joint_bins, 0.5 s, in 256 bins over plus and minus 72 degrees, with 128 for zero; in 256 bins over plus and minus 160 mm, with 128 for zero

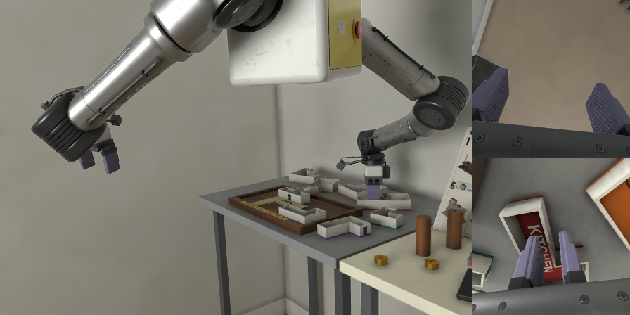R joints -53 9 46 102 -137 70 -57, -43 -542 38, 0 0 -100, 22 -98 0, 22. L joints 54 11 -61 77 56 -91 134, 561 1 233, 0 -16 -99, -98 18 -3, 94. Torso joints 686. Base. Camera -282 861 462, 45 -87 -20, -89 -44 -6

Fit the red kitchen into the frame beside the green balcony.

129 128 127 126 127 127 127 0 128 128 128 128 128 128 128 255 128 128 128 128
